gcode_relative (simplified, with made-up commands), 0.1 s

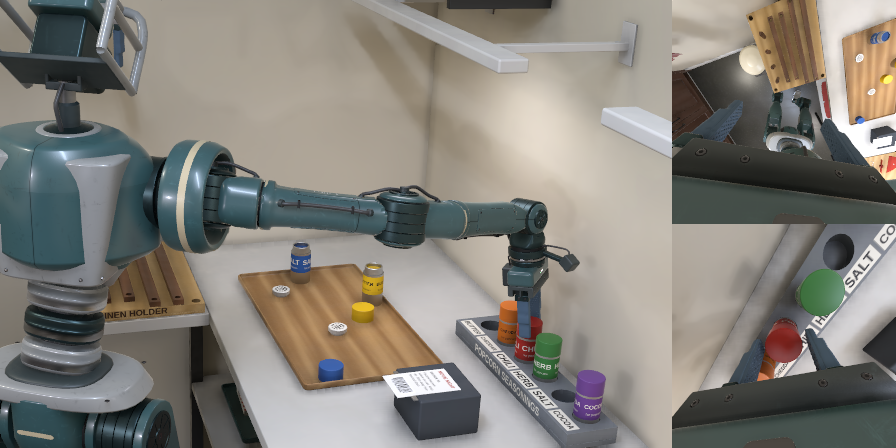R 346 -749 105, -4 -14 -99, -98 21 1, 58. L 393 140 517, 0 0 -100, 0 -100 0, 110. Base. Camera -1436 -773 933, 91 21 -35, 23 -97 4

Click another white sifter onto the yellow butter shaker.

T1 G91 G1 X0.4 Y0.5 Z9.4 A0.3 B0.1 C0.5 S58.1
